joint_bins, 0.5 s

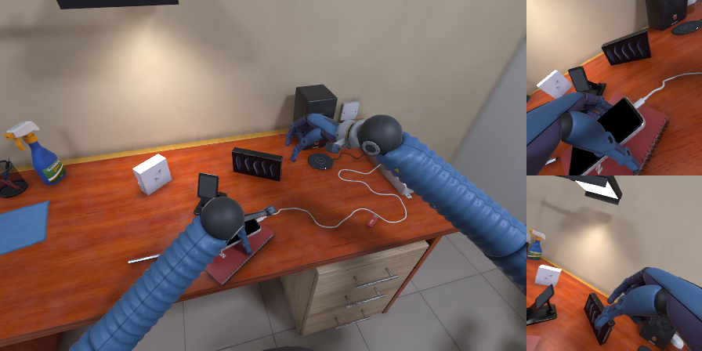R joints 20 53 -14 129 -132 51 -139, 647 -260 232, 34 48 -81, 89 11 44, 16, tips 16 19 145, 15 64 142, 6 36 76, -9 31 70. L joints 29 13 -52 121 5 -101 72, 548 -94 32, -2 -26 -97, -98 -18 7, 72, tips 12 5 145, 22 -85 142, 6 -79 142, -10 -82 137. Torso joints 364. Camera 92 -26 667, 72 -20 -66, -26 -97 1

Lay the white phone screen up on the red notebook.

128 128 128 128 128 128 128 34 128 128 128 128 128 128 128 128 128 128 128 128 128 128 128 128 128 128 128 161 129 131 126 128 127 128 128 128 128 128 128 128 128
